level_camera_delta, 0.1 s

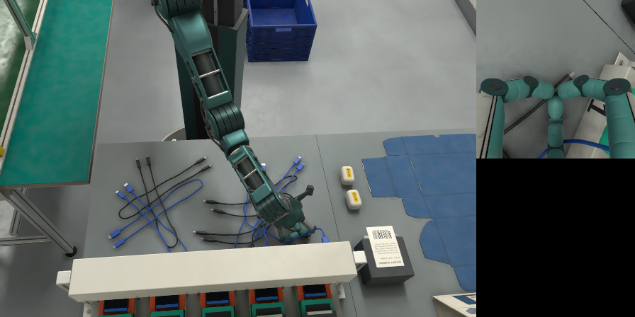R 230 1081 407, 47 85 -24, 0 -27 -96, 7, tips 0 -11 137, 10 6 136, -10 6 137. Base. Camera 1086, 4 85 52, 100 -4 0

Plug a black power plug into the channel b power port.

R500503501501500500493t500502498i497498498m503498498 B500500500
